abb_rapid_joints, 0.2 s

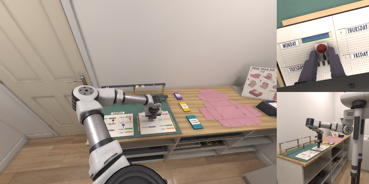R joints -37 103 108 119 100 66 -85, 683 -136 869, 20 0 -98, 2 -100 1, 22. Torso joints 674. Base. Camera 256 -6 1477, 78 -5 -63, -7 -100 0
MoveAbsJ [-37.2,102.6,108.4,119.2,99.9,66.1,-85.5], vmax, fine, tool0;
g_MoveTo 21.7;
Set_torso [673.8];
Set_base [0.0,0.0,0.0];

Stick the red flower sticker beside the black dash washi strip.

MoveAbsJ [-37.1,102.5,108.5,119.1,100.0,66.1,-85.5], vmax, fine, tool0;
g_MoveTo 28.7;
Set_base [0.0,0.1,0.0];
